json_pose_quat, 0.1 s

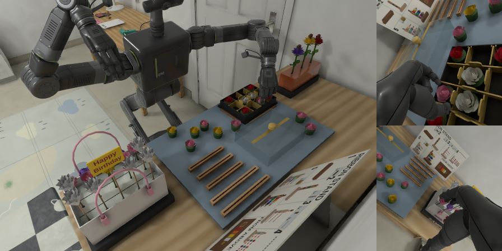R 296 -324 354, 0 0 -100, 99 11 0, 96, tips 15 -12 123, 21 106 124, 4 106 125, -13 107 122, -28 104 102. L 514 229 73, 0 0 -100, -70 71 0, 26, tips 15 -18 125, 15 -75 126, 6 -43 74, -10 -41 66, -22 -40 59. Base. Camera 1020 -546 723, -60 42 -67, 62 78 -6
{"right": {"position": [0.296, -0.324, 0.354], "rotation": [0.001, 0.669, 0.743, 0.000], "gripper": 0.096, "thumb": [0.015, -0.012, 0.123], "index": [0.021, 0.106, 0.124], "middle": [0.004, 0.106, 0.125], "ring": [-0.013, 0.107, 0.122], "little": [-0.028, 0.104, 0.102]}, "left": {"position": [0.514, 0.229, 0.073], "rotation": [0.000, -0.380, 0.925, -0.001], "gripper": 0.026, "thumb": [0.015, -0.018, 0.125], "index": [0.015, -0.075, 0.126], "middle": [0.006, -0.043, 0.074], "ring": [-0.010, -0.041, 0.066], "little": [-0.022, -0.040, 0.059]}, "base": [0.000, 0.000, 0.000]}

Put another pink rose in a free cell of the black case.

{"left": {"position": [0.514, 0.229, 0.077], "index": [0.015, -0.075, 0.125], "ring": [-0.010, -0.040, 0.066], "little": [-0.021, -0.039, 0.059]}}
